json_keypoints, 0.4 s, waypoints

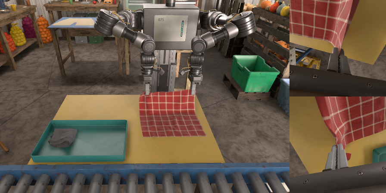R 453 -157 943, 13 1 -99, 99 0 13, 2. L 453 115 942, 12 0 -99, -99 0 -12, 2. Base. Camera 1460 -195 1572, -84 2 -55, 2 100 1
{"right": {"points": [438.0, -157.3, 1062.3, 442.3, -156.6, 941.8, 464.2, -156.7, 944.6]}, "left": {"points": [438.0, 115.0, 1060.8, 441.9, 115.4, 940.4, 463.5, 115.4, 943.0]}, "base": [0.0, 0.0, 0.000]}

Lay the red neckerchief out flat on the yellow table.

{"right": {"points": [379.6, -156.6, 994.7, 374.8, -156.7, 874.3, 396.5, -156.7, 875.4]}, "left": {"points": [378.8, 115.0, 995.9, 374.6, 115.6, 875.5, 394.6, 115.7, 876.5]}, "base": [0.0, 0.0, 0.001]}
